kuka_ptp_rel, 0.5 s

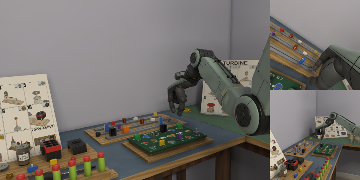R joints 46 19 98 10 -77 -13, 549 -406 831, 6 -2 -100, 85 -52 6, 10, tips 19 35 149, 21 77 150, 8 52 86, -13 48 79. Torso joints 591. Base. Camera 130 513 1104, 56 -81 -18, -83 -56 -4

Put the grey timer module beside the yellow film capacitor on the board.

PTP_REL {A1 -0.79, A2 5.83, A3 -13.55, A4 -0.10, A5 7.34, A6 -0.92}
GRIP(11.0)
SET_middle({middle_x 0.0, middle_y -0.2, middle_z 2.5})
